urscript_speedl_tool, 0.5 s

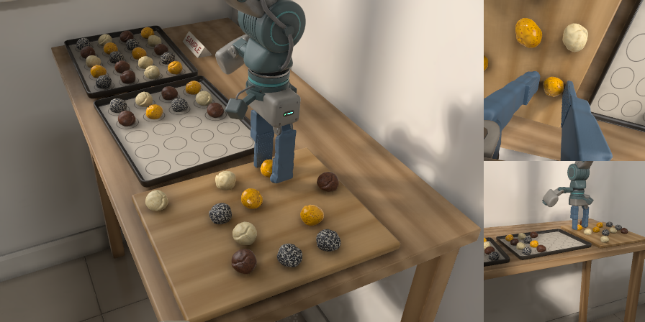R 40 524 713, -1 100 -1, -48 0 87, 43. Camera 555, 0 59 80, 100 0 0

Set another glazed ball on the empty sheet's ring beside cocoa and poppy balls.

speedl(in_tool([0.001, -0.003, 0.002, 0.00, -0.01, 0.00]), a=5)
rq_move(190)
